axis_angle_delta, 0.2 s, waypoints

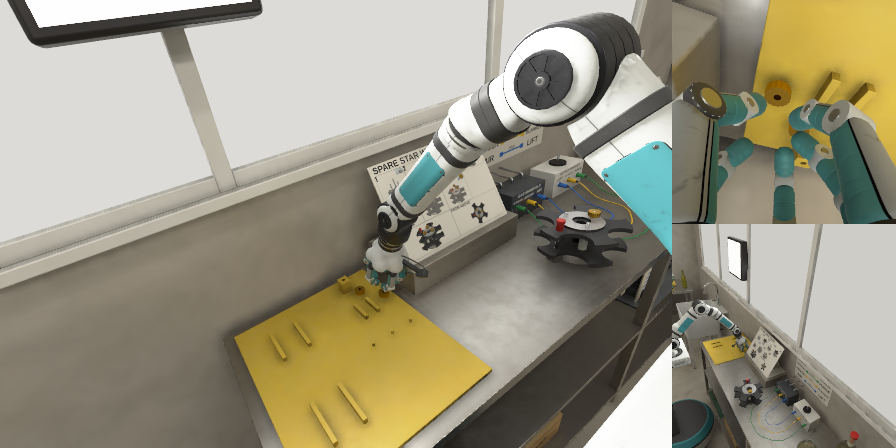R 698 21 908, 36 1 -93, 56 80 22, 32, tips 0 -37 147, 20 -7 146, 8 12 147, -12 17 146, -34 -11 146. Base. Camera 105 424 1489, 78 -39 -48, -52 -84 -16

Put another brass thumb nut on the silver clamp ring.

position: 0.1 0.0 -0.2; rotation: -0.05 1.00 0.00 0.9; thumb: 0.0 -0.1 0.0; index: 0.0 0.0 0.0; middle: 0.0 0.0 0.0; ring: 0.0 0.0 0.0; little: 0.0 0.0 0.0
base: 0.0 0.0 0.0
